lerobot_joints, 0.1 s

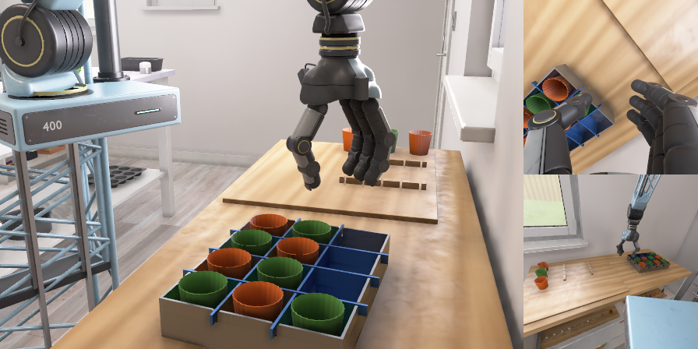R joints -29 29 -15 113 13 39 -64, 633 186 117, 1 2 -100, 33 94 2, 65, tips 0 -45 176, 30 43 178, 0 44 178, -30 42 178. Torso joints 545. Camera 1111 -466 356, -67 68 -29, 71 70 0
{"j1.pos": -29.4, "j2.pos": 28.9, "j3.pos": -14.7, "j4.pos": 112.6, "j5.pos": 12.9, "j6.pos": 39.1, "j7.pos": -64.0, "grip.pos": 43, "thumb_x.pos": 0.0, "thumb_y.pos": -44.7, "thumb_z.pos": 175.9, "index_x.pos": 30.3, "index_y.pos": 42.6, "index_z.pos": 177.7, "middle_x.pos": 0.0, "middle_y.pos": 43.6, "middle_z.pos": 178.5, "ring_x.pos": -30.3, "ring_y.pos": 42.5, "ring_z.pos": 177.9, "t1.pos": 544.5}

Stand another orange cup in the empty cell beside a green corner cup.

{"j1.pos": -34.8, "j2.pos": 29.2, "j3.pos": -14.6, "j4.pos": 111.9, "j5.pos": 12.8, "j6.pos": 39.5, "j7.pos": -61.4, "grip.pos": 43, "thumb_x.pos": 0.0, "thumb_y.pos": -45.1, "thumb_z.pos": 175.9, "index_x.pos": 30.3, "index_y.pos": 42.6, "index_z.pos": 177.8, "middle_x.pos": 0.0, "middle_y.pos": 43.4, "middle_z.pos": 178.5, "ring_x.pos": -30.3, "ring_y.pos": 42.8, "ring_z.pos": 178.0, "t1.pos": 543.4}
